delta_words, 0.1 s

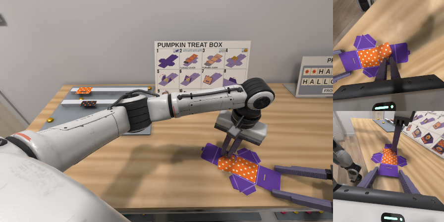R 344 481 201, -73 53 43, 51 0 86, 75. L 212 480 299, 0 100 1, -86 0 52, 11. Base. Head 31 43. Camera 499, 0 68 73, 100 0 0

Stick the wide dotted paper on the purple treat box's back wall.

R away 1 tipaway 0 close 5 L right 1 down 8 near 3 tipaway 0 close 1 B500500500 E500500
